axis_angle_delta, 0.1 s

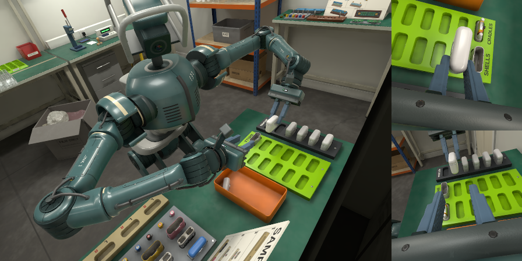R 394 -27 181, 0 94 -34, 100 1 0, 36. L 383 194 112, 1 -71 -71, -100 0 -1, 21. Base. Camera 667 -430 643, -59 50 -63, 73 67 -15

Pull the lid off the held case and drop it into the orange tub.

right position: 0.0 0.0 0.0
left position: 0.4 -6.2 0.7; rotation: -1.00 -0.03 -0.09 5.9; gripper: 0.0
base: 0.0 0.0 0.0
